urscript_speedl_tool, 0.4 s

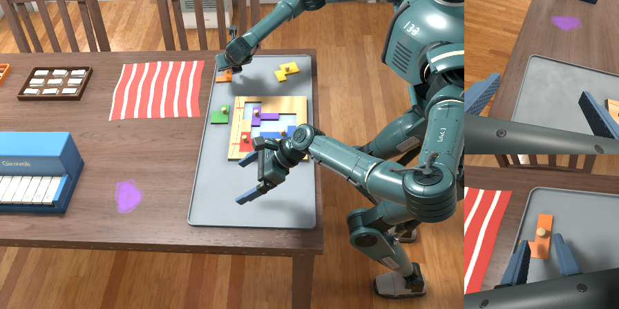R -94 1006 1330, -20 75 63, 95 -1 31, 33. L -51 924 759, -75 66 3, 6 2 100, 110. Base. Camera 1073, -6 74 67, 100 8 0

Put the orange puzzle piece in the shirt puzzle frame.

speedl(in_tool([0.001, -0.001, 0.075, 0.00, 0.00, 0.00]), a=5) # right
rq_move(179) # right
speedl(in_tool([0.000, 0.000, 0.000, 0.00, 0.00, 0.00]), a=5) # left
rq_move(1) # left
set_base([0.000, 0.000, 0.000])
